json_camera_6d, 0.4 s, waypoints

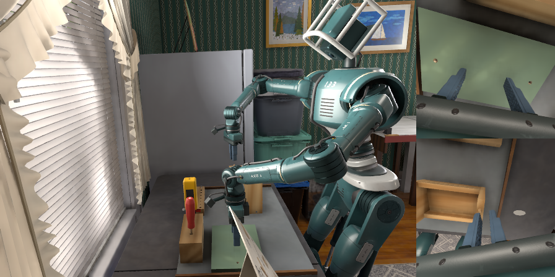R 118 88 1405, 5 97 23, -34 -20 92, 15. L 92 322 1001, 5 97 23, 0 -23 97, 70. Base. Camera 1351, -4 -97 -23
{"right": {"position": [0.118, 0.088, 1.405], "rotation": [-0.938, 0.122, -0.323, -0.342, -0.204, 0.917], "gripper": 0.015}, "left": {"position": [0.092, 0.322, 1.001], "rotation": [-0.999, 0.045, 0.011, 0.000, -0.230, 0.973], "gripper": 0.070}, "base": [0.000, 0.000, 0.000]}

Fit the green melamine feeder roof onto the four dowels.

{"right": {"position": [0.118, 0.089, 1.405], "rotation": [-0.940, 0.122, -0.320, -0.339, -0.205, 0.918], "gripper": 0.015}, "left": {"position": [0.092, 0.344, 1.005], "rotation": [-0.999, 0.045, 0.012, 0.001, -0.229, 0.973], "gripper": 0.070}, "base": [0.000, 0.000, 0.000]}
